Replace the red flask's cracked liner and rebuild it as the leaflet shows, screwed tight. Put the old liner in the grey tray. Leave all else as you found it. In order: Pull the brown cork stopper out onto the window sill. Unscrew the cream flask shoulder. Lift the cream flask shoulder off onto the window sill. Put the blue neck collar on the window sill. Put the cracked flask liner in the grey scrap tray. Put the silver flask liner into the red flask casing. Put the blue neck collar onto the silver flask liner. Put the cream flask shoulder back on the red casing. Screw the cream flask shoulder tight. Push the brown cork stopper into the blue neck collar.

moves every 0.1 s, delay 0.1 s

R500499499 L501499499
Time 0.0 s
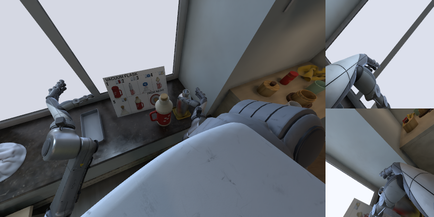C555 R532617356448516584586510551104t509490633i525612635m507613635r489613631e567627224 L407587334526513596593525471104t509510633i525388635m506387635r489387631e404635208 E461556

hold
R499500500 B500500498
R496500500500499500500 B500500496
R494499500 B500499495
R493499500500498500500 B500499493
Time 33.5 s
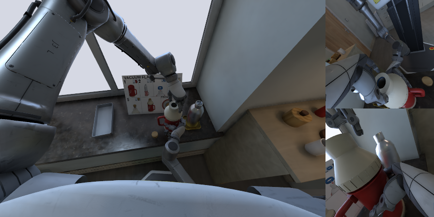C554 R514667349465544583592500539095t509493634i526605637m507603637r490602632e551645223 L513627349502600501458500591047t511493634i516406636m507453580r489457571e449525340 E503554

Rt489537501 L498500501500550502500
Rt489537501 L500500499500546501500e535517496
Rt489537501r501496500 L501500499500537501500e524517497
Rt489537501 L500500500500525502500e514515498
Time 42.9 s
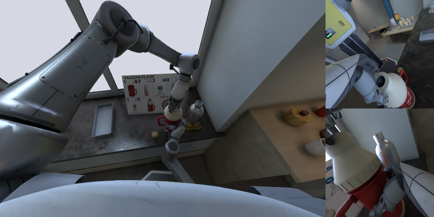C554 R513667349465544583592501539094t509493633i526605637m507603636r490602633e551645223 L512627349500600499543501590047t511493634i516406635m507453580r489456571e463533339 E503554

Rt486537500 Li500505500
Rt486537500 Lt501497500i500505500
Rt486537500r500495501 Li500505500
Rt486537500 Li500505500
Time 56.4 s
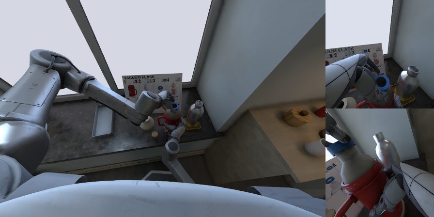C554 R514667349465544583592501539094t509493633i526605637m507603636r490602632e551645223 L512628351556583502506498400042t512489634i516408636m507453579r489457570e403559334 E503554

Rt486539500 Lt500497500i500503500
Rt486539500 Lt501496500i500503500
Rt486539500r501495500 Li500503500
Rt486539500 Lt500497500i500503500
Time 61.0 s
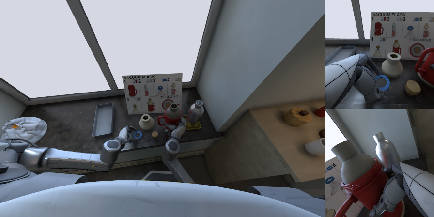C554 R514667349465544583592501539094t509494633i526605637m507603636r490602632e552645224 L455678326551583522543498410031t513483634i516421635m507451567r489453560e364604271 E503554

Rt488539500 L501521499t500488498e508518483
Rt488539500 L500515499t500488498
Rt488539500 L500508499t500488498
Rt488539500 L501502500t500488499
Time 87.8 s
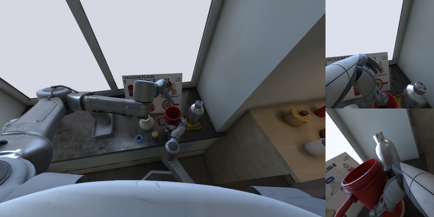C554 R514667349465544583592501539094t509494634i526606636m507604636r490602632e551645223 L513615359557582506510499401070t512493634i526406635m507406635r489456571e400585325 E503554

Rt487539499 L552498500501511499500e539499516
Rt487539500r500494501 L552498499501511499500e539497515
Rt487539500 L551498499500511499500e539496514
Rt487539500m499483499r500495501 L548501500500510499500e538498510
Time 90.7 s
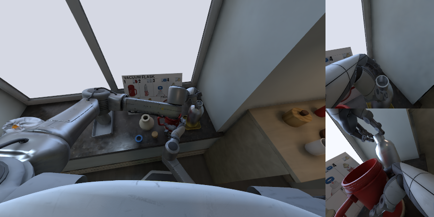C554 R513667349465544583592501539094t509494633i526606636m507604636r490603632e551645223 L549632358557581490484500401058t513486634i526411635m507411635r489457571e427594329 E503554

Rt487539499 Li500499500m500499500
Rt487539499r500496500
Rt487539499
Rt487539499 Lt500497500i500503500m500503500
Rt487539499r501495500 Lt501495500i500505500m500505500
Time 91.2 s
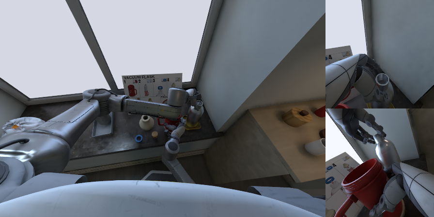C554 R513667349465544583592501539094t509494633i526606636m507604636r490603632e551645223 L549634358557581491484500401060t512487634i526411635m507411635r489456572e427595328 E503554

Rt487539499 Li500505500m500505500
Rt487539499 Lt501495500i500505500m500505500
Rt487539499r500495501 Li500505500m500505500
Rt487539499 Lt501497500i500505500m500505500
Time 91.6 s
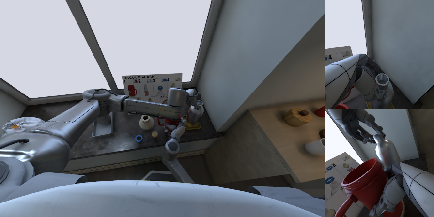C554 R513667349465544583592501539094t509494633i526606636m507604636r490603632e551645223 L549634358557581491484500401047t513481634i525418635m507418635r489456572e427595328 E503554

Rt487539499 Lt500497500i500505500m500505500
Rt487539499 Lt500497500i500505500m500505500
Rt487539499r500496500 Lt501497500i500505500m500505500
Rt487539499 Lt501496500i500505500m500505500
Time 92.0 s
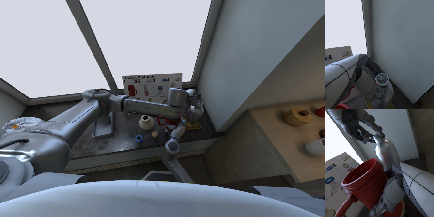C554 R513667349465544583592501539094t509494633i526606636m507604636r490603633e551645223 L549634358557581491484500401039t514479634i526423635m507424635r489456572e427595328 E503554

Rt487539499 Lt500501500i500501500m500505500
Rt487539499r500495501 Lt500493499i500503499m500503499r500500499
Rt487539499 L500499499t501482497i499508498m500507497r500500497
Rt487539499 Lt503472493i498512497m500510495
Rt487539499 Lt502474494m500511496r500500497
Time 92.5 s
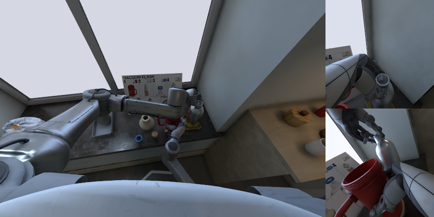C554 R513667349465544583592501539094t509494633i526606636m507604636r490603633e551645223 L549634358557581491484500401036t514478634i526425635m507426635r489456570e427595328 E503554

Rt487539499r501496500 Lt502474493i498514497m500512496r500500497
Rt487539499 Lt502474494r500500497
Rt487539499 Lt502474493r500500497
Rt487539499r500495501 Lt502474493m499512496r500499497
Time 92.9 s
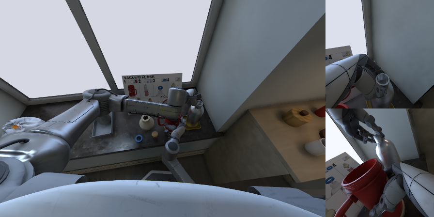C554 R513667349465544583592501539094t509494633i526606636m507604636r490603632e551645223 L549634358557581491484500401035t514477634i525426636m507427635r489456566e427595328 E503554

Rt487539499 L500497499t502474493r500499497
Rt487539499 L500494499t502474493r500499497
Rt487539499r500496500 L500489499t502474493r500499497
Rt487539499 L500482499t502474493
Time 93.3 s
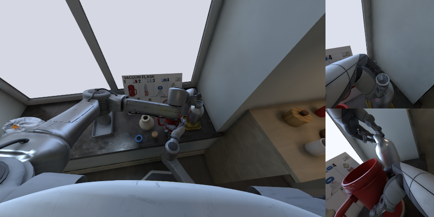C554 R513667349465544583592501539094t509494633i526606636m507604636r490603633e551645223 L549633358557581491484500401034t514477634i525426636m506427635r489455563e427595329 E503554

Rt487539499 L499474500t502474493r500499499
Rt487539499r500495500 L499468499t502474493r500499499e499480510
Rt487539499 L500464499t502474493e500475512
Rt487539499 L501461499t502474493e501474512
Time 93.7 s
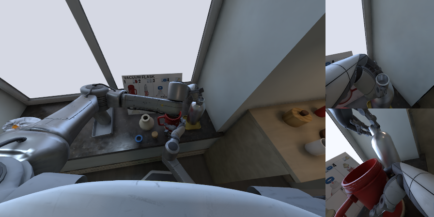C554 R513667349465544583592501539094t509494633i526606636m507604636r490602632e551645223 L548621358558581491484500401034t514477634i525426636m506427635r489454560e427586333 E503554

Rt486539499r500494501 L499459499t502474493e500474511
Rt486539499 L498459499t502474493e499473510
Rt486540499 L495459498t501474493e498472509
Rt486540499r501495500 L491460497500499500500t501474493e494474507
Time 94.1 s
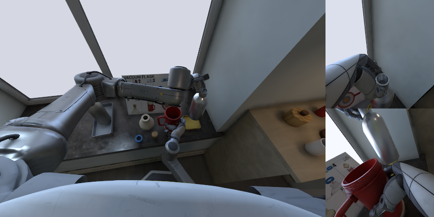C554 R513667349465544583592501539094t509494633i526606636m507604636r490602632e551645223 L548606358558581491484500401034t514477634i525426636m506427635r489454560e427578336 E503554

Rt486540499 L485461496500498500500t501474493e489476505
Rt486539499 L478464494500497500500t501474493e484478503
Rt486539499 L471468492500497500500t501474493e477481500
Rt486539499 L464473491500496500500t501474493e471483497
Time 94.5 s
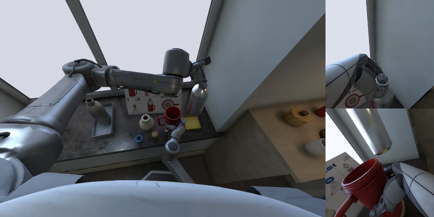C554 R513667349465544583592501539094t509494633i526606636m507604636r490602632e551645223 L540588356558581493488500401034t514477634i525426636m506427635r489454560e419565338 E503554

Rt486539499 L459479491500495501500t501474493e466486494
Rt486539499r500494501 L456484491499494501500t501474493e463490491
Rt486539499 L458490491499495500500t501474493e464495488
Rt486539499 L464498491500496500500t501474493m500511496e469497488
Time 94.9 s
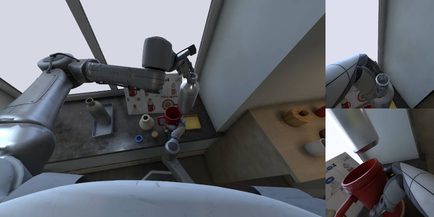C554 R514668349465544583592500539094t509494633i526606636m507604636r490602632e551645223 L522580353559581498496500400034t514477634i525426636m506427635r489454560e404562334 E503554

Rt486539499r500495501 L472503493500497501500t501474493
Rt486539499 L481506495499498501500t501474493
Rt486539499r500496500 L489507497500498500500t501474493
Rt486539499 L495507498t501474493
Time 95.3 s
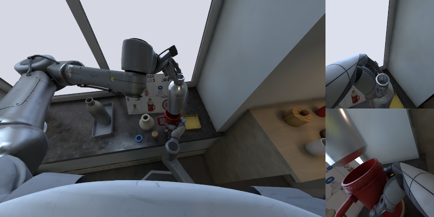C554 R514667349465544583592500539094t509494633i526606636m507604636r490603633e551645223 L512581351558581500500500400034t514477634i525426636m506427635r489454560e397561331 E503554

Rt486539499 L499506498t501474493
Rt486539499r500495501 Lt500474493
Rt486539499 Lt500474493
Rt486539499 Lt500474493
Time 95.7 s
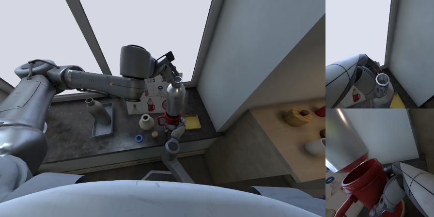C554 R514667349465544583592500539094t509494633i526606636m507604636r490603632e551645223 L511584350559581501501500400034t514477634i525426636m506427635r489454560e395564330 E503554

Rt486539499 Lt500474493
Rt486539499r501496500 L500501500t500474493
Rt486540499 L500507501t500474493
Rt486540499 L500513501t500474493
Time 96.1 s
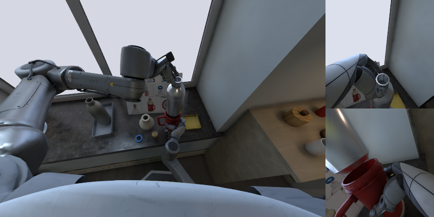C554 R514667349465544583592500539094t509494633i526606636m507604636r490603632e551645223 L511585351558581501501500400034t514477634i525426636m506427635r489454560e395565330 E503554

Rt486539499r500495501 L501517500t500474493
Rt486539499 L501520499500500500500t500474493
Rt486539499 L500526499t500474493e498518493
Rt486540499r500496500 L500533499t500474493i499514496e498521491
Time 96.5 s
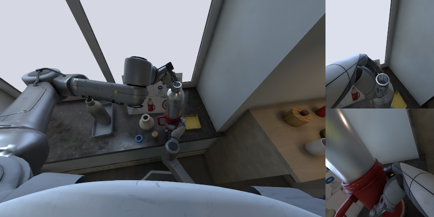C554 R513667349465544583592501539094t509494633i526606636m507604636r490603633e551645223 L511596351558581500501500400034t514477634i525426636m506427635r489454560e395573327 E503554

Rt486540499 L500538499t500474493
Rt486540499 L500542498t500474493
Rt486539499r500495500 L500543498t500474493e498531485
Rt486539499 L501542498t500474493e499528485
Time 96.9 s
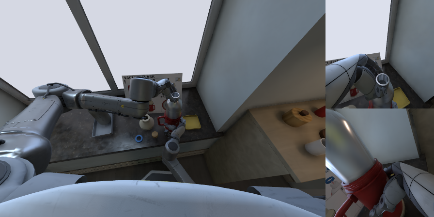C554 R514667349465544583592501539094t509494633i526606636m507604636r490603632e551645223 L511612351558581500500500400034t514477634i526426636m506427635r489454560e394583323 E503554

Rt486539499 L500539499t500474493i498513496e499524486
Rt486540499r500494501 L500533499t500474493e499520487
Rt486540499 L500523499t500474493e500514491
Rt486540499 L500514499t500474492
